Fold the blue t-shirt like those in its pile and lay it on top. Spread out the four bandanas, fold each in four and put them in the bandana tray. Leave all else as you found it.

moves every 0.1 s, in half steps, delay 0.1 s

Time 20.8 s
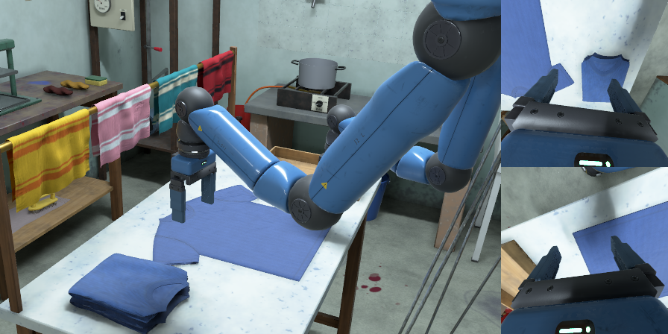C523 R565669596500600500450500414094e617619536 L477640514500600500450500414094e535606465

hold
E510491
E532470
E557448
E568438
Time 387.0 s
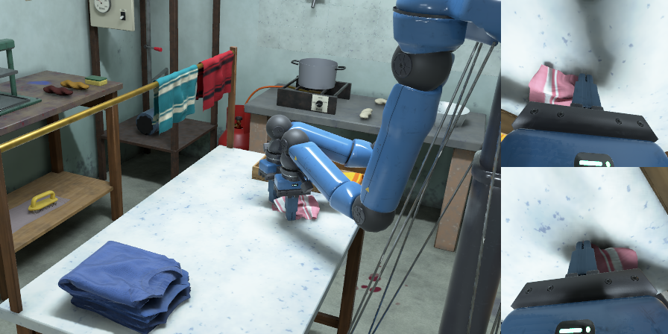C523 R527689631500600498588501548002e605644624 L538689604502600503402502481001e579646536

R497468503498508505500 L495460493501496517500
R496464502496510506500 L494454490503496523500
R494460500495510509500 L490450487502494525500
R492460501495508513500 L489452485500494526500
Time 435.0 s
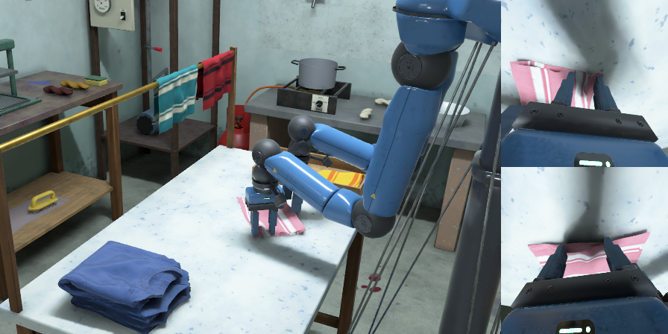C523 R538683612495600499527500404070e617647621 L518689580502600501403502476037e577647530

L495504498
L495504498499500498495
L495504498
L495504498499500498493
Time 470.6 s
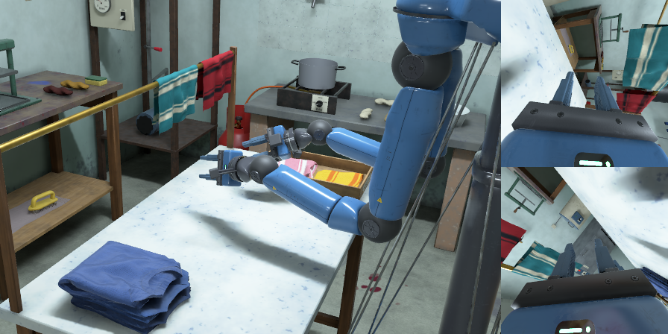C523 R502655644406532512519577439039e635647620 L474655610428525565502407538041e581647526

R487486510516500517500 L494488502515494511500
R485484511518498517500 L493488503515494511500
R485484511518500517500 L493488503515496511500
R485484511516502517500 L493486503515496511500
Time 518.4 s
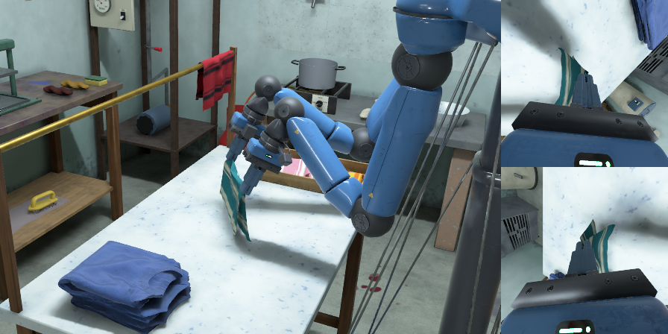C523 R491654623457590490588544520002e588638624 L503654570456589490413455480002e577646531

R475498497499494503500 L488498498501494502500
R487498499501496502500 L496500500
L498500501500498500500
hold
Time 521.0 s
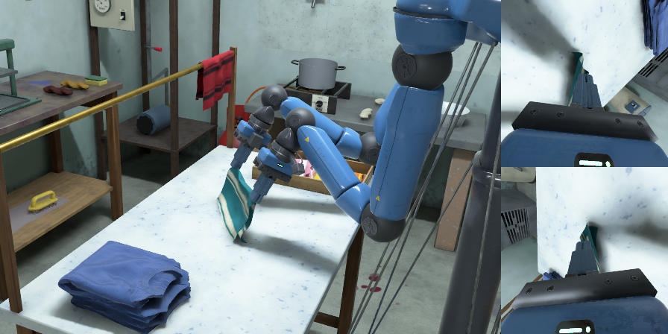C523 R497661625455589487585546524002e596641624 L511662573455588487415453476002e583647526

R532522509 L532524509
R532524509 L532524509
R532526509 L532524509
R532524509 L532524509
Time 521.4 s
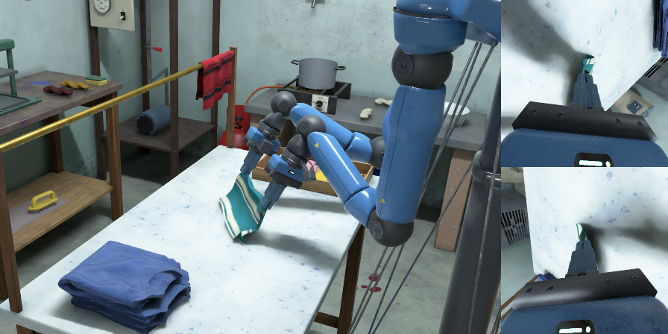C523 R504667627455589487585546524002e604644624 L518667575455588487415453476002e586647522

R531524507 L532526509
R531526507 L530526509
R530526509 L529526507
R530526509 L529526507501500497500
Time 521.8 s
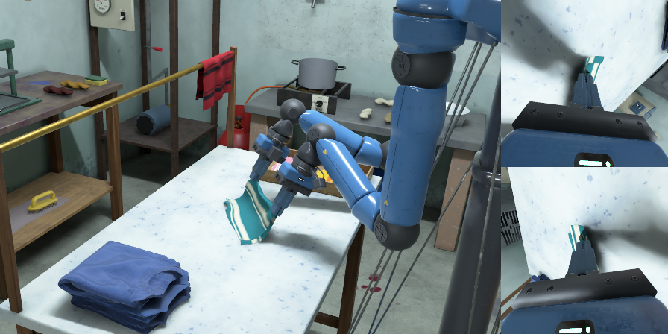C523 R512673629455589487585546524002e614646623 L526673577455588487415453476002e589647518

R529526507 L530526509
R529526507501500497500 L530526509501500497500
R530526509 L529526507500500496500
R530526509501500497500 L531524507500500496500
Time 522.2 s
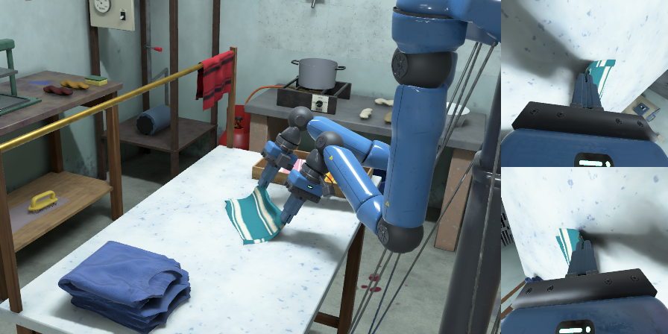C523 R517678631456589488586546524002e619647623 L532679579456589488414454476002e590647516

R532524509502500495500 L532522509502500495500
R534520508502500495500 L532522510502500495500
R532516509500500496500 L530518509502500495500
R527514508500500496500 L526514506502500495500
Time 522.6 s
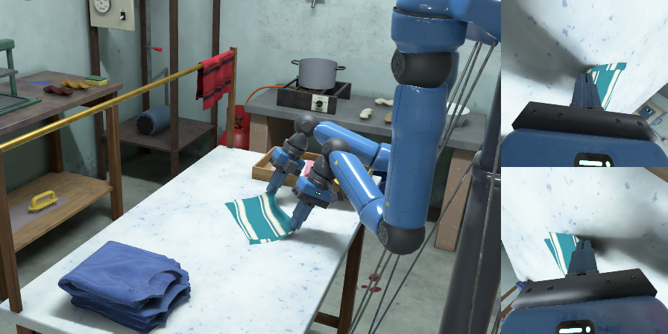C523 R524684633459590489587543524002e625647622 L539684581459591488413458476002e590647514

R519512505502500495500 L521510504502500495500
R512506504 L514506503500500496500
R507502501 L507504501
R503502501
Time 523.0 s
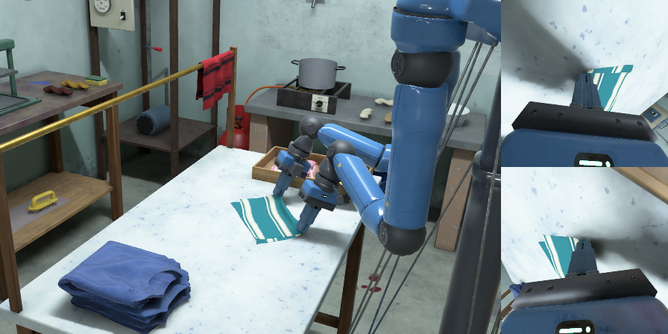C523 R529686634461592489588540525002e628647621 L544686582462592489411461475002e590647514

hold
hold
R500498500497500499512 L500498500504500498512
R500498500497500497522 L500498500508500499522
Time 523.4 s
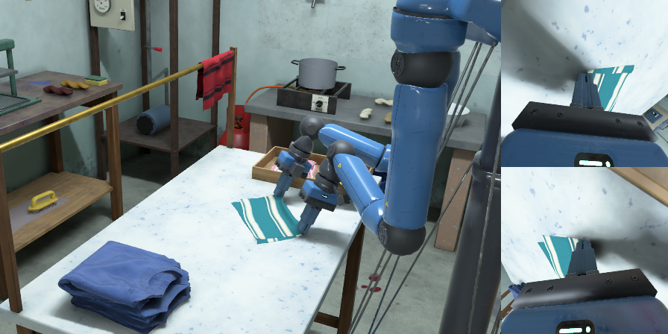C523 R529686634462592489588540524002e628647621 L544687582463592489411461475002e590647514

R503500501500500494500 L503500501507500497500
R507500501502498490524 L505500502505500491524
R510500502504498488500 L510500502504500488500
R514502503505500485500 L515502505505500485500
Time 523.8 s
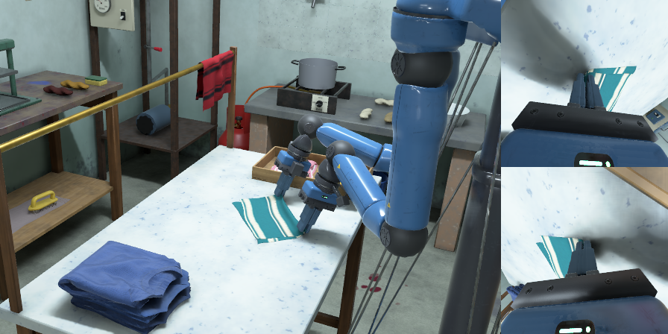C523 R530686635466593489590536525002e626647621 L545687582466594494410466474014e591647512

R519502505505500481500 L520502507505500481500
R525500507506500478500 L525500507506500478500
R527500508506500478500 L526500506506502478500
R526500506505500481500 L525500507507502480500
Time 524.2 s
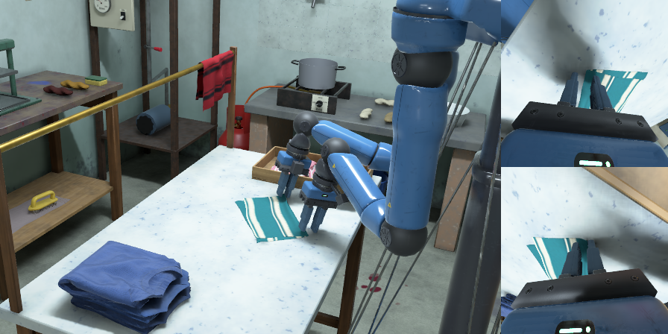C523 R535687636481598493594520526026e622647622 L550687584482598498405482473026e591647513

R515500505504500488500 L515500505504500488500
hold
hold
R505490502497502499505 L500490500503502501505
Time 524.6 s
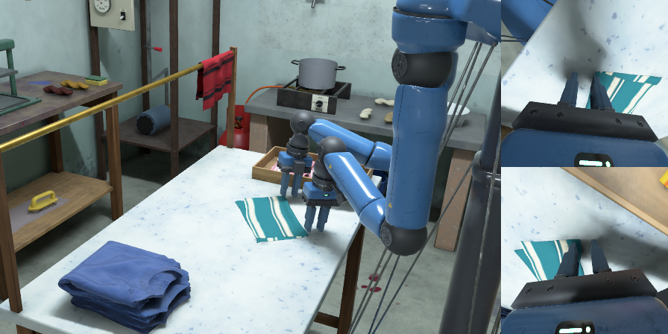C523 R538687637489599495596512526026e620647623 L552687585489599500404490473026e591647514

R510480502495504498512 L497480499503506503512
R511476500496510500500 L495476498503510503500
R508476499496516500515 L491476499503514503513
R503480492496520500500 L484480498501520502500
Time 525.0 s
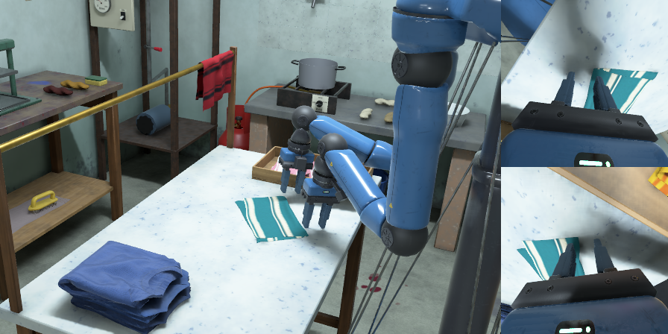C523 R540683637489599493597512520044e621647623 L551683584488599503403489478043e591647513

R497484486498526501505 L474484495501526502505
R492488482498530501500 L464486497500530500500
R490490476499532503503 L460488497498534501504
R489492474499534503500 L458492498498534501500
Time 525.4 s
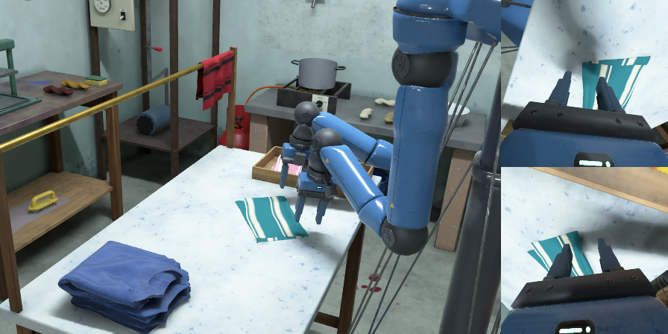C523 R539680634487599493599513503049e621647622 L546680584488599506401488496048e591647515

R491494473496534502504 L457494500498534501503
R491496473496534500500 L459494506498534501500
R493498477497532499503 L463496509498532501504
R494500481497530499500 L465500510498530501500
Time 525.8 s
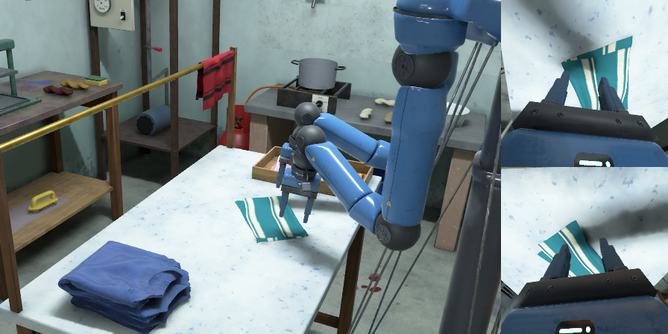C523 R537678628484599495595514473059e621647622 L536678585490599508404488526059e587647521

R497500482497530499503 L467500514500530500503
R499500481497532499500 L469500513497532499500
R499502481495532498503 L469500513497532499500
R501502482494530496500 L467502514497532499500
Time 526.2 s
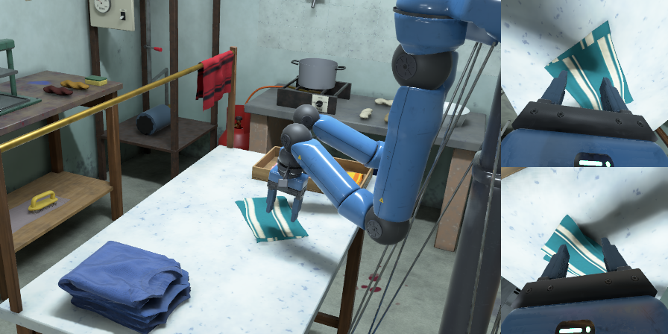C523 R536678624484599497587513453062e620647621 L529678587492599509412489545062e583647526

R502502484494530496500 L467502514497532499505
R502504484495530498500 L469502513497530499500
R503504481495530498504 L470502512497530499500
R504504479497530497500 L471502514497532499500
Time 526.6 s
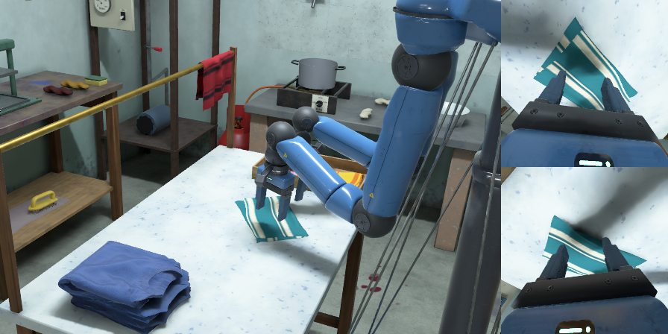C523 R536679620486599496574508433065e620647621 L522679590496600508425491566067e577646531

R502504480497530497500 L471504514497530499500
R502504478498530494500 L473506513497530497500
R502504478498530494500 L474506515498530496503
R503506475498530494500 L477508518498530494500
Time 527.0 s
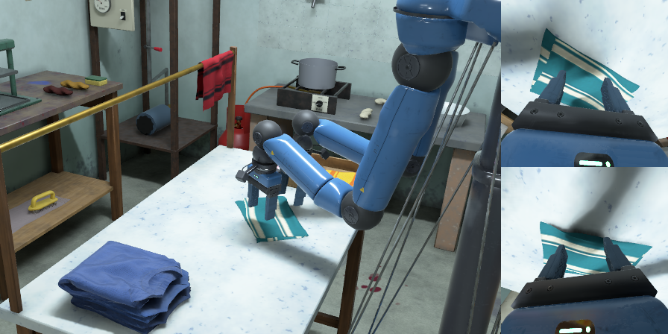C523 R537680615488599497556504417069e620647620 L515680593500600507443494582067e571645537

R503508475500530494500 L480508519496530495500
R503508477500526494500 L482508518497528497500
R503506481498522494500 L485508517497524497500
R502504484498518494500 L488506513497518497500
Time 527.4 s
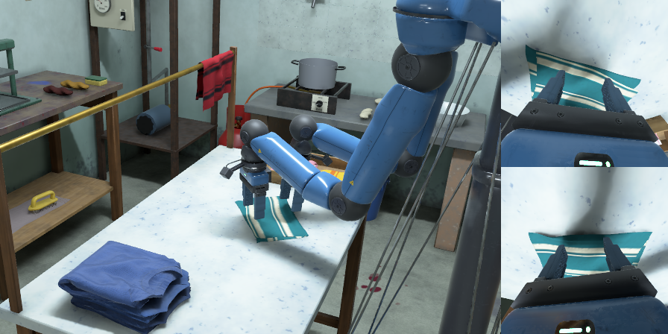C523 R537682610492600499536502407069e618647620 L511682597504600504464498593070e565642542

R502504488498512496500 L493504509499512498500
R501502493499506498500
R501500497
L500498500500500500500
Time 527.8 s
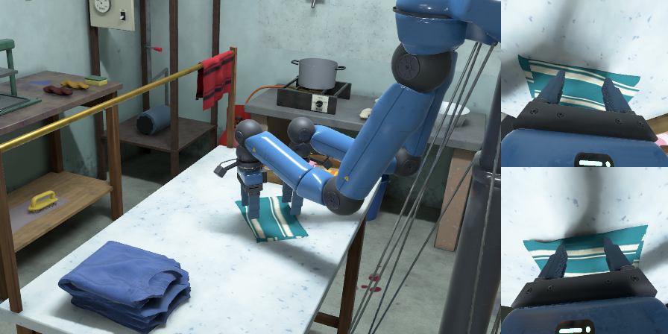C523 R538683608495600498527500404069e617647619 L509683599506600502473500596070e562641545

hold
L500500500
R498502501 L500502500501500497500
R498504501 L501504502500502496500
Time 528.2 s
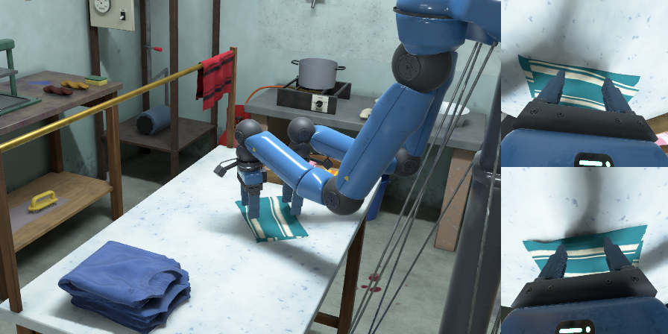C523 R538683608495600498527500404069e617647619 L509683599507600502473500596070e562641545

R498508501502500499500 L503508501501502493500
R498510501501500497500 L503510501501502493500
R498512501 L501512502501502493500
R499514503 L501514502503502492500
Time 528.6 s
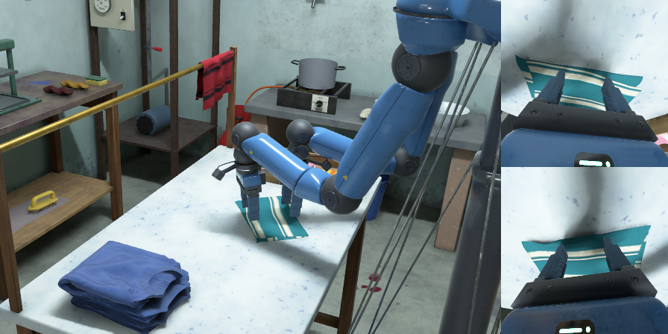C523 R537685608496600499527500404069e616647619 L509685600511599503474500597070e561640545

R501514502 L501514502
R500514500 L501514502
R500514500 L502512499
R502512499 L502510499
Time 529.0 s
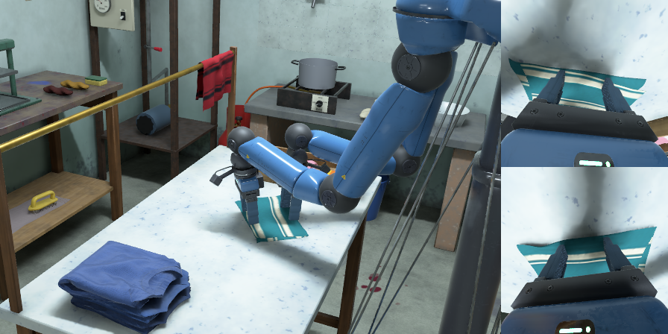C523 R537688608496600499527500404069e617647619 L509688600515599504475500597070e560640545

R500508500 L500508500
R500506500 L500508500
hold
R500506500499500498500
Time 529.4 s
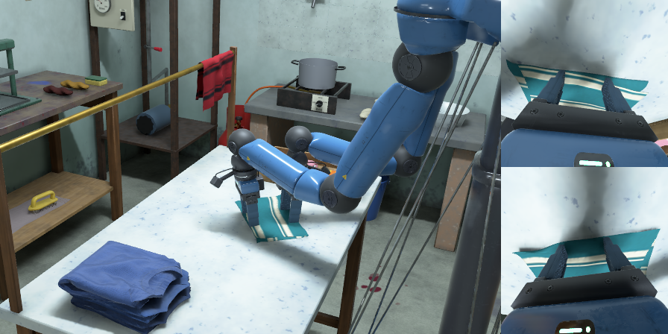C523 R537689608496600499527500404069e617647619 L509689600514599504475500597070e560640545

hold
hold
R500506500500500500497 L500508500499500498494
R500506500500500500497
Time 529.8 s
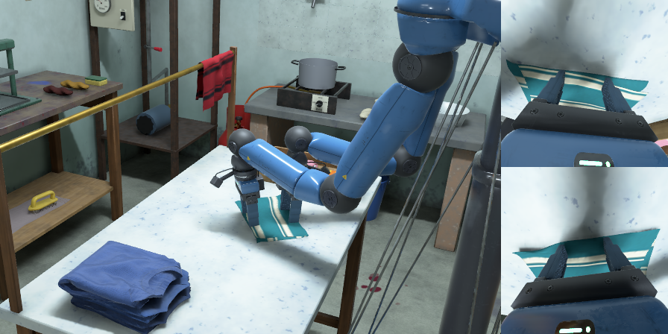C523 R537689608496600499527500404069e617647619 L509689600514599504475500597070e560640545

R500506500499500498497
hold
R500506500500500500500
hold
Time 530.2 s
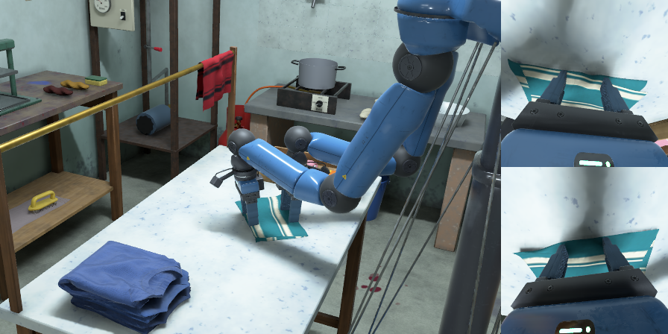C523 R537689608497600499527500404066e616647619 L509689600515599504475500597064e560640545

R500506500500500500495 L500508500500500500497
hold
R500506500500500500496 L500508500499500498495
hold
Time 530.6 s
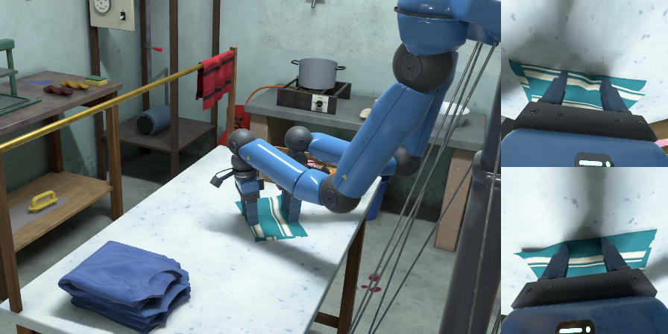C523 R537689608496600499527500404061e616647619 L509689600514599504475500597062e560640545

R500506500500500500495 L501508497502500499495
hold
R500506500500500500496 L502508499499500498497
hold
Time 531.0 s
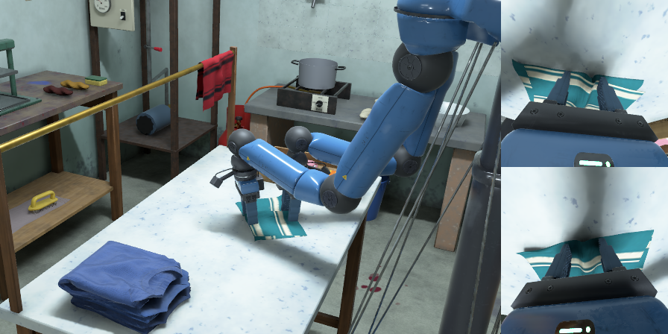C523 R537689608496600499527500404052e617647619 L509689600514599504475499597052e560640545

R498506501499500498495 L500508500500500500495
hold
hold
R500506500500500500496 L500508500499500498495
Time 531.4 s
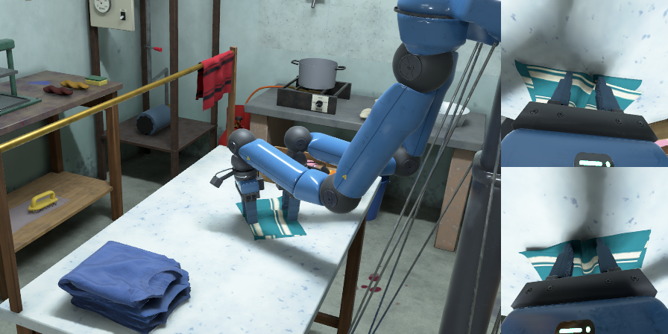C523 R537689608497600499527500404044e616647619 L509689600514599504475500597044e560640545

hold
hold
R501506502500500500495 L500508500502500499496
hold
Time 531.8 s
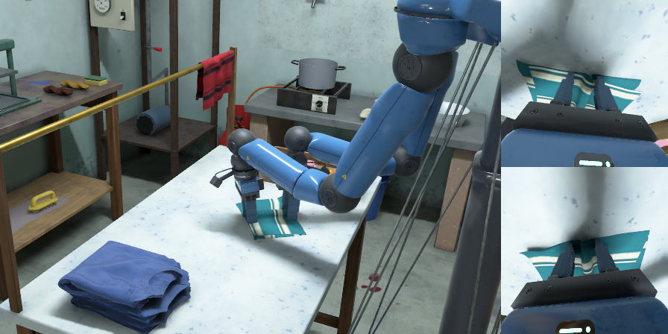C523 R537689608497600499527500404040e616647619 L509689600515599503475500597039e560640546

R500506500
hold
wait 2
R500506500500500500496 L502508499499500498495
hold
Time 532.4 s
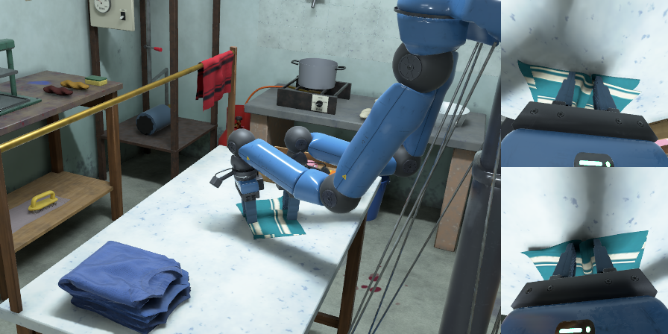C523 R537689608497600499527500404035e616647619 L509689600515599504475500597035e560640545

hold
hold
hold
hold
hold
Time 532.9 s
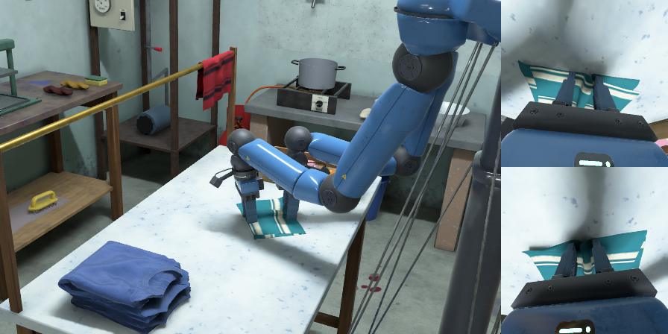C523 R537689608496600499527500404031e616647619 L509689600515599504475500597035e560640545

hold
R501506502500500500495 L500508500500500500496
hold
hold
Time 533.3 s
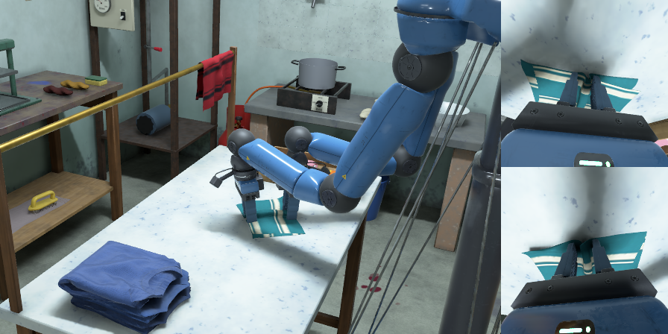C523 R537689608496600499527500404031e617647619 L509689600515599504476500597027e560640545

hold
hold
R500506500
R500506500499500498495 L502508499499500498495
hold
